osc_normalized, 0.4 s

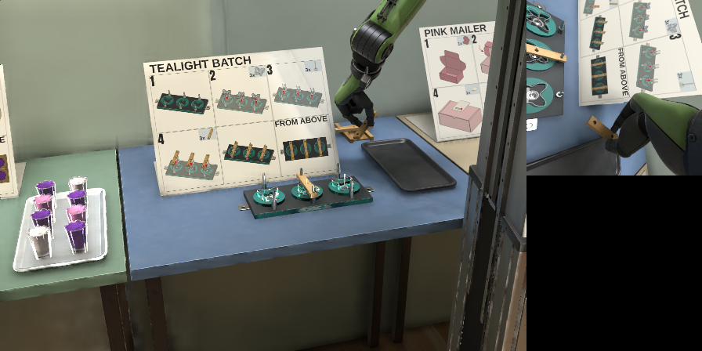R 85 -468 117, -46 -18 -87, 78 -56 -29, 5, tips 15 33 124, 15 61 125, 7 44 72, -10 40 64. Base. Camera 276 898 648, 3 -90 -44, -100 -2 -3

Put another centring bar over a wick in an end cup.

[0.118, 0.266, 0.000, 0.175, -0.020, 0.417, 0.97, 0.000, 0.000, 0.000, 0.000, 0.000, 0.000, 0.000, 0.000, 0.000, 0.000, 0.000, 0.000, 0.000, 0.000, 0.000]
